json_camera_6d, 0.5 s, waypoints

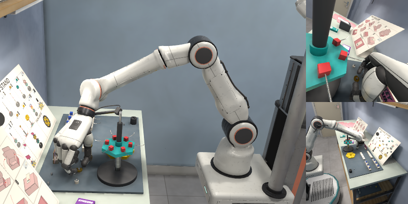R -262 242 1156, -3 95 31, -42 27 -87, 18, tips 24 39 155, 24 94 157, 9 62 106, -14 57 94, -30 56 85. Base. Camera 721, 9 -91 -40
{"arm": {"position": [-0.262, 0.242, 1.156], "rotation": [0.906, 0.161, -0.391, -0.421, 0.269, -0.866], "gripper": 0.018, "thumb": [0.024, 0.039, 0.155], "index": [0.024, 0.094, 0.157], "middle": [0.009, 0.062, 0.106], "ring": [-0.014, 0.057, 0.094], "little": [-0.030, 0.056, 0.085]}, "base": [0.000, 0.000, 0.000]}

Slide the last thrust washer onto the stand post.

{"arm": {"position": [-0.262, 0.244, 1.158], "rotation": [0.905, 0.160, -0.393, -0.423, 0.267, -0.866], "gripper": 0.011, "thumb": [0.024, 0.045, 0.155], "index": [0.024, 0.089, 0.157], "middle": [0.009, 0.062, 0.106], "ring": [-0.014, 0.057, 0.093], "little": [-0.030, 0.056, 0.084]}, "base": [0.000, 0.000, 0.000]}
